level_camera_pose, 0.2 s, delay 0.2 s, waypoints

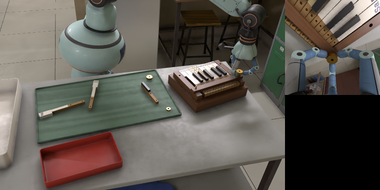R 409 725 1048, 0 100 0, 69 0 73, 30, tips 0 -24 133, 20 11 133, -20 11 133. Base. Camera 818, 1 63 78, 100 -1 0
R602681512500600500569500573030t500500500i500500500m500500500 B500500500

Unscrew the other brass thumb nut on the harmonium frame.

R602681512500600500600500497030i499500500
